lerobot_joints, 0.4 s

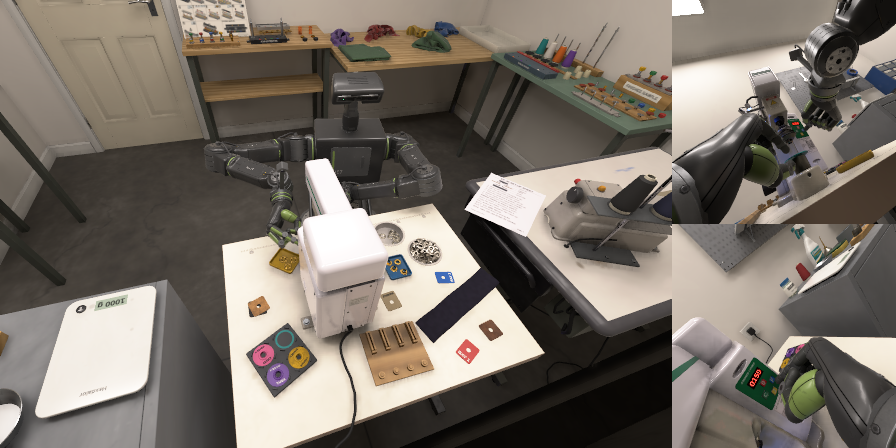R joints 116 59 -101 112 32 -51 160, 610 -215 899, 74 65 -18, 66 -76 0, 0, tips 21 44 80, 17 48 125, 6 44 74, -10 40 66, -22 39 60. L joints 104 4 -110 118 -19 -99 112, 468 -129 822, 91 -35 -22, -20 8 -98, 4, tips 15 -33 124, 16 -61 126, 6 -44 74, -10 -40 66, -22 -39 60. Torso joints 52. Base. Camera 1119 -190 1515, -67 10 -73, 10 99 4
{"right_j1.pos": 116.2, "right_j2.pos": 59.3, "right_j3.pos": -101.1, "right_j4.pos": 112.4, "right_j5.pos": 32.0, "right_j6.pos": -50.9, "right_j7.pos": 159.6, "right_grip.pos": 0, "right_thumb_x.pos": 21.0, "right_thumb_y.pos": 44.3, "right_thumb_z.pos": 80.2, "right_index_x.pos": 17.4, "right_index_y.pos": 48.2, "right_index_z.pos": 124.6, "right_middle_x.pos": 6.0, "right_middle_y.pos": 43.6, "right_middle_z.pos": 74.4, "right_ring_x.pos": -10.1, "right_ring_y.pos": 40.3, "right_ring_z.pos": 66.3, "right_little_x.pos": -22.4, "right_little_y.pos": 38.6, "right_little_z.pos": 59.6, "left_j1.pos": 103.6, "left_j2.pos": 3.8, "left_j3.pos": -110.5, "left_j4.pos": 117.6, "left_j5.pos": -19.3, "left_j6.pos": -99.0, "left_j7.pos": 111.9, "left_grip.pos": 5, "left_thumb_x.pos": 15.3, "left_thumb_y.pos": -32.8, "left_thumb_z.pos": 124.0, "left_index_x.pos": 15.9, "left_index_y.pos": -60.7, "left_index_z.pos": 125.8, "left_middle_x.pos": 6.3, "left_middle_y.pos": -43.7, "left_middle_z.pos": 74.1, "left_ring_x.pos": -9.8, "left_ring_y.pos": -40.3, "left_ring_z.pos": 65.9, "left_little_x.pos": -21.7, "left_little_y.pos": -39.0, "left_little_z.pos": 59.5, "t1.pos": 52.4, "forward.pos": 0.0, "left.pos": 0.0, "turn_left.pos": 0.0}

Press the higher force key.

{"right_j1.pos": 115.8, "right_j2.pos": 58.4, "right_j3.pos": -100.7, "right_j4.pos": 111.8, "right_j5.pos": 31.8, "right_j6.pos": -51.8, "right_j7.pos": 159.7, "right_grip.pos": 0, "right_thumb_x.pos": 20.5, "right_thumb_y.pos": 44.3, "right_thumb_z.pos": 80.4, "right_index_x.pos": 17.4, "right_index_y.pos": 48.1, "right_index_z.pos": 125.1, "right_middle_x.pos": 6.1, "right_middle_y.pos": 43.3, "right_middle_z.pos": 75.3, "right_ring_x.pos": -10.1, "right_ring_y.pos": 40.3, "right_ring_z.pos": 66.3, "right_little_x.pos": -22.4, "right_little_y.pos": 38.6, "right_little_z.pos": 59.5, "left_j1.pos": 103.6, "left_j2.pos": 3.8, "left_j3.pos": -110.5, "left_j4.pos": 117.6, "left_j5.pos": -19.3, "left_j6.pos": -99.0, "left_j7.pos": 111.9, "left_grip.pos": 4, "left_thumb_x.pos": 15.1, "left_thumb_y.pos": -32.5, "left_thumb_z.pos": 123.9, "left_index_x.pos": 15.9, "left_index_y.pos": -61.0, "left_index_z.pos": 125.8, "left_middle_x.pos": 6.2, "left_middle_y.pos": -44.0, "left_middle_z.pos": 73.7, "left_ring_x.pos": -9.7, "left_ring_y.pos": -40.7, "left_ring_z.pos": 65.2, "left_little_x.pos": -21.2, "left_little_y.pos": -39.1, "left_little_z.pos": 59.5, "t1.pos": 52.5, "forward.pos": 0.1, "left.pos": 0.0, "turn_left.pos": 0.0}
